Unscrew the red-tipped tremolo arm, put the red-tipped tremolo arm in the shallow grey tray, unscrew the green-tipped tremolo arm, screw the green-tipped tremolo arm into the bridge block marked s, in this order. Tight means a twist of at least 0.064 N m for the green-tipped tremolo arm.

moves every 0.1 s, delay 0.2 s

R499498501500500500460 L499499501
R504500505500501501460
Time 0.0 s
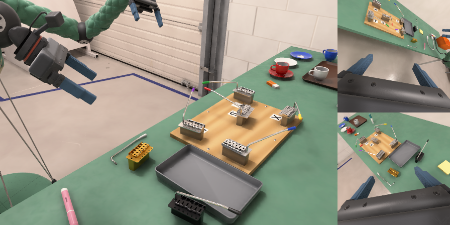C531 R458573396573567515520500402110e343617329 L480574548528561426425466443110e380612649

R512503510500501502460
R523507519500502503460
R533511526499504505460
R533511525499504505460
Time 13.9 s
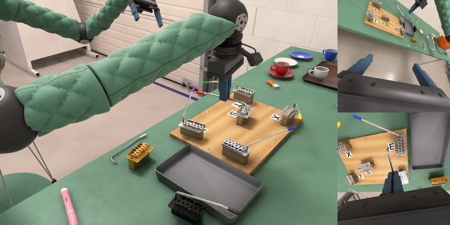C531 R536594422510599509440513421003e426566356 L480574548528561426425466443110e380612650

R487506444501506490500
R488516450501506491500
R492531467501504494500
R496541485501501497500
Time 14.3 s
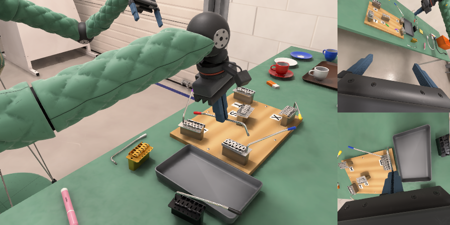C531 R531596398526596509436524427003e407566338 L479574548528561426425466443110e380612650

R498539496500500498500
R499528499 L499499502
R498513500 L498498501
R498503500
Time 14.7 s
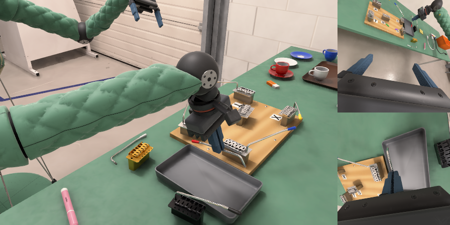C531 R530612391531595509435528429003e398568332 L480574548528561426425465443110e380612650

hold
L499498501
hold
hold
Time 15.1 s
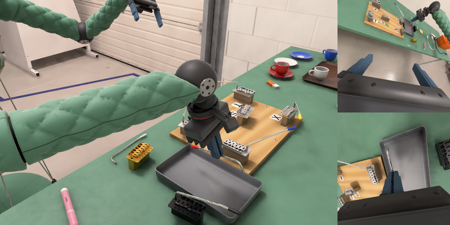C531 R530615390531595509435528429003e397569332 L479574548528561426425466443110e380612650

hold
R499497501
hold
hold
hold
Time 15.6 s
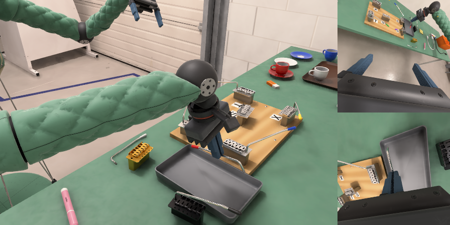C531 R530615391531595509435528429003e398569332 L480574548528561426425465443110e380612650

R499505501
R499513502
R499522503
R499527503
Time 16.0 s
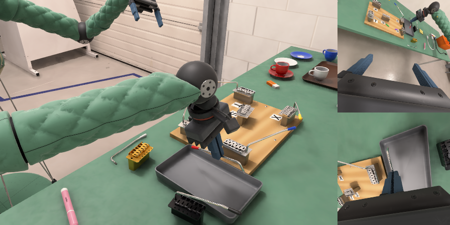C531 R530617391531595509435528429003e398570332 L480574548528561426425465443110e380612650

R499526502
R499519502
R499514502
R499510501
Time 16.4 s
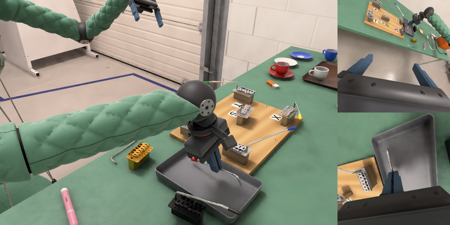C531 R530628392531595509435528429003e398573333 L480574548528561426425465443110e380612650

R499505500
hold
hold
L499499501
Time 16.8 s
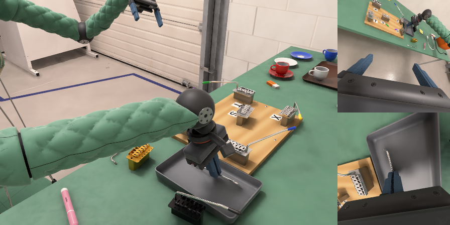C531 R530632392531595509435528429003e398575333 L479574548528561426425466443110e380612650

R499498501500500500510
R498497500
R498497499
R496496497
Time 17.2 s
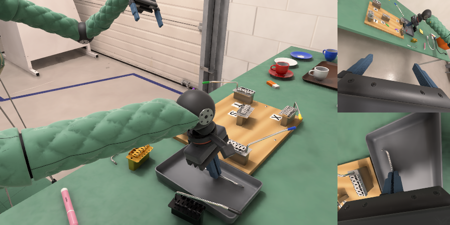C531 R530632392531595509435528429003e398575333 L480574548528561426425465443110e380612650

R494496496
R494496495
R494495495
R493485497
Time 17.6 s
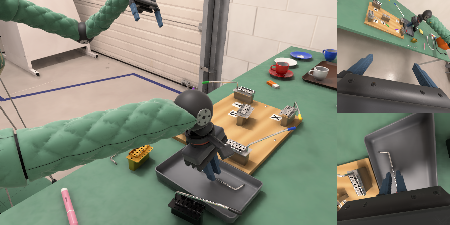C531 R529632390531595509435528429013e396574332 L480574548528561426425465443110e380612650

R492472498
R495456499
R497442501
R499436505499499500500
